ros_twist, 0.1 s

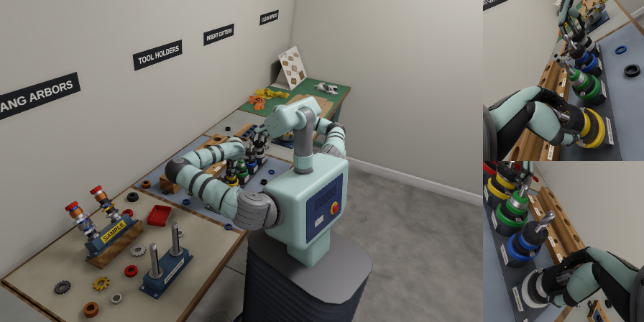R 554 -363 129, -1 -2 -100, 76 65 -1, 42, tips 12 12 105, 21 67 105, 5 66 105. L 472 -73 128, 0 1 -100, -83 56 0, 42, tips 12 -12 104, 20 -67 105, 5 -67 105. Base. Camera -392 842 1002, 55 -63 -55, -72 -69 6

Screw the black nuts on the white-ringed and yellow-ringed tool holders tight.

right_twist: {linear: {x: -0.002, y: 0.004, z: -0.003}, angular: {x: 0.00, y: 0.01, z: -2.07}}
right_gripper: {position: 0.028}
right_thumb: {thumb_x: 0.000, thumb_y: 0.000, thumb_z: 0.000}
right_index: {index_x: 0.000, index_y: 0.000, index_z: 0.000}
right_middle: {middle_x: 0.000, middle_y: 0.000, middle_z: 0.000}
left_twist: {linear: {x: -0.001, y: 0.009, z: 0.000}, angular: {x: -0.08, y: 0.07, z: -1.95}}
left_gripper: {position: 0.027}
left_thumb: {thumb_x: 0.000, thumb_y: 0.000, thumb_z: 0.000}
left_index: {index_x: 0.000, index_y: 0.000, index_z: 0.000}
left_middle: {middle_x: 0.000, middle_y: 0.000, middle_z: 0.000}
cmd_vel: {linear: {x: 0.000, y: 0.000}, angular: {z: 0.00}}
